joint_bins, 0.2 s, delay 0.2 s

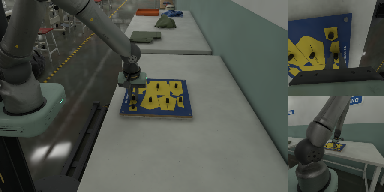R joints 31 33 44 119 -13 35 -71, 478 97 35, 0 26 -97, -100 2 0, 15. Torso joints 494. Base. Camera 585 -787 541, -6 87 -49, 100 7 0

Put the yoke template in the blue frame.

129 127 129 128 129 129 128 89 128 128 128 128
